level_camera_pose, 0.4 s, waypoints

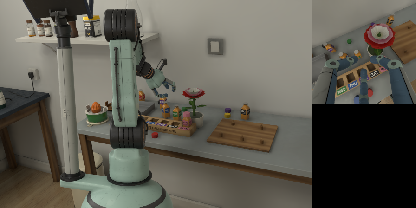R 22 498 1425, 53 71 47, 21 42 -88, 33, tips 0 -25 147, 21 13 146, -21 12 147. Base. Camera 702, -3 37 93, 100 7 0
R506625606553571547521542412033t500500500i500500500m500500500 B500500500

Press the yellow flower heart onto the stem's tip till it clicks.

R481633610514570570546558433034
